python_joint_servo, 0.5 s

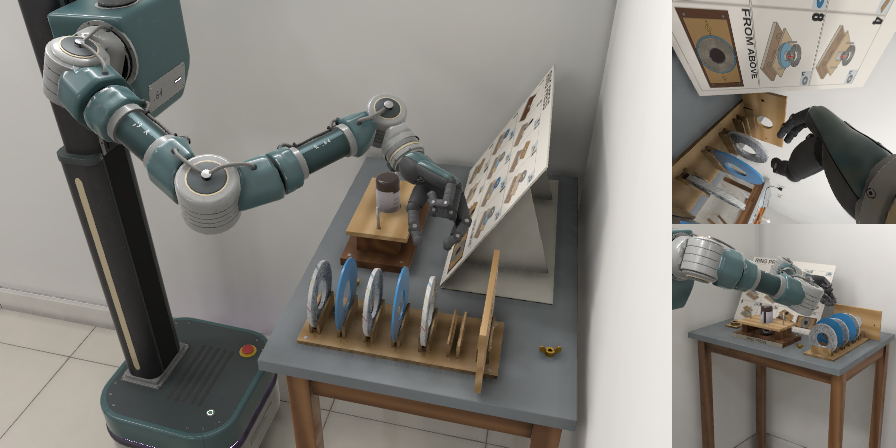R joints 65 23 -68 81 3 -97 15, 685 -185 930, 8 -82 -56, 99 12 -4, 32, tips 15 24 124, 24 70 125, 6 70 126, -10 40 66, -22 39 59. Torso joints 651. Base. Camera 842 -1023 1540, -29 77 -56, 95 32 -5
arm.servo_j([1.139, 0.406, -1.180, 1.418, 0.057, -1.684, 0.265])
arm.gripper.move(0.032)
arm.move_thumb(0.015, 0.024, 0.124)
arm.move_index(0.024, 0.070, 0.125)
arm.move_middle(0.006, 0.070, 0.126)
arm.move_ring(-0.010, 0.040, 0.066)
arm.move_little(-0.022, 0.039, 0.059)
torso.move(0.651)
base.move(0.000, 0.000, 0.000)

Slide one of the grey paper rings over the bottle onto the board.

arm.servo_j([1.105, 0.364, -1.137, 1.314, 0.044, -1.645, 0.376])
arm.move_ring(-0.009, 0.040, 0.066)
arm.move_little(-0.021, 0.039, 0.060)
